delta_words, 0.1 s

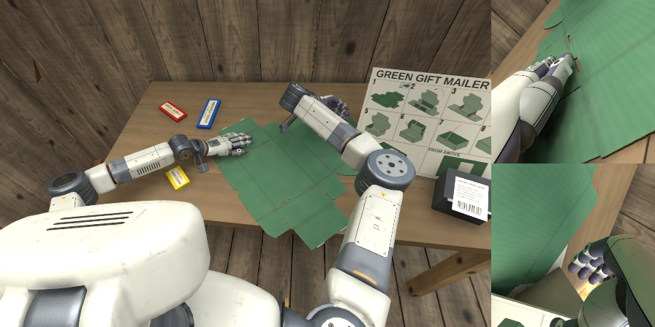R 260 629 613, 83 45 -33, 13 42 90, 57, tips 15 11 124, 21 83 126, 4 83 125, -12 83 121, -28 85 109. L -133 774 610, 22 96 14, -82 26 -51, 33, tips 55 -104 74, 27 -146 94, 5 -157 98, -17 -147 95, -40 -123 85. Base. Camera 1533, -8 80 60, 100 10 0

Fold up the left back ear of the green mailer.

R down 1 away 1 tipaway 0 open 1t500500501m500500500r500500500l500499500 L left 3 down 11 near 13 tipnear 1 ccw 2 tipleft 1 close 15i499503503m500504505r500501502l500500500 B500500500
